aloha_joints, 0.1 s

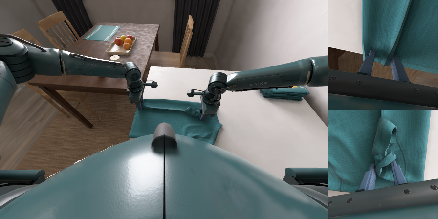R joints 96 42 -123 109 -96 61 -17, 412 -191 799, 1 -1 -100, 100 -9 1, 33. L joints 93 27 -119 90 92 -62 -33, 482 128 798, 2 0 -100, -100 9 -2, 36. Torso joints 363. Base. Head 0 54. Camera 102 0 1281, 58 0 -81, 0 -100 0
[1.620, 0.472, -2.068, 1.575, 1.599, -1.086, -0.575, 0.33, 1.683, 0.732, -2.154, 1.907, -1.674, 1.067, -0.299, 0.30, 0.363, 0.000, 0.000, 0.000, 0.001, 0.949]

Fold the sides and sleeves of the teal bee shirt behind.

[1.622, 0.476, -2.086, 1.607, 1.603, -1.084, -0.554, 0.33, 1.671, 0.733, -2.163, 1.944, -1.699, 1.064, -0.257, 0.30, 0.368, 0.000, 0.000, 0.000, 0.001, 0.948]
